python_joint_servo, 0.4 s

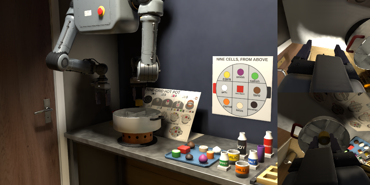R joints -6 1 -44 103 -23 -99 26, 262 39 235, -1 -1 -100, 66 -76 0, 41. L joints -36 -1 17 121 -64 -80 49, 184 265 198, 0 0 -100, -1 -100 0, 80. Torso joints 770. Base. Camera -1078 -1147 540, 74 66 -15, 66 -75 -3
right.servo_j([-0.103, 0.010, -0.766, 1.793, -0.408, -1.732, 0.453])
right.gripper.move(0.041)
left.servo_j([-0.630, -0.021, 0.288, 2.110, -1.119, -1.400, 0.853])
left.gripper.move(0.080)
torso.move(0.770)
base.move(0.000, 0.000, 0.000)

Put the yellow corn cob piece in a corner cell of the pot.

right.servo_j([-0.041, -0.032, -0.824, 1.697, -0.404, -1.702, 0.466])
right.gripper.move(0.036)
left.servo_j([-0.629, -0.024, 0.290, 2.109, -1.121, -1.400, 0.852])
